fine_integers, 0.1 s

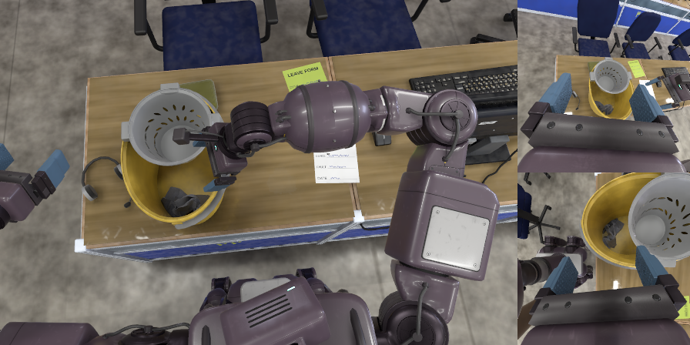R 481 111 1183, -9 56 -82, 99 16 1, 94. L 462 382 1352, 85 -26 -46, -24 -96 10, 94. Camera 235 33 1902, 29 -4 -96, -11 -99 1
48071,11095,118331,-17016,-20114,-5345,9359,46163,38229,135237,25061,-2344,14985,9400

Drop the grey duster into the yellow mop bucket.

done
